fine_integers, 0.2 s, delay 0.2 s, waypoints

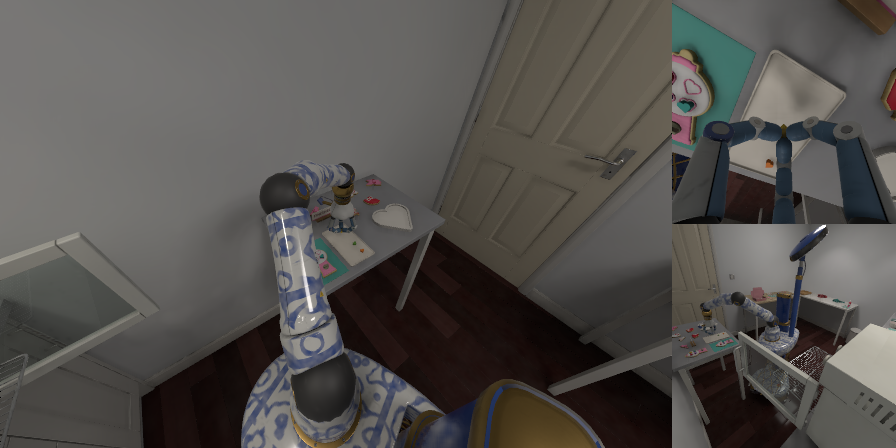R 307 -480 50, 1 -1 -100, -41 -91 0, 7, tips 0 -12 133, 10 6 133, -10 6 133. Base. Head -58 43. Camera -16 80 678, 39 -63 -68, -85 -53 0
30739,-48021,4974,30666,-6615,169,695,0,-1162,13251,1002,583,13260,-968,564,13270,0,0,0,-10136,7426

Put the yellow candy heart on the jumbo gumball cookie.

31539,-44577,4974,31142,4050,72,0,0,-934,13100,593,389,12956,-563,371,12962,30,1,-10,-10129,7427
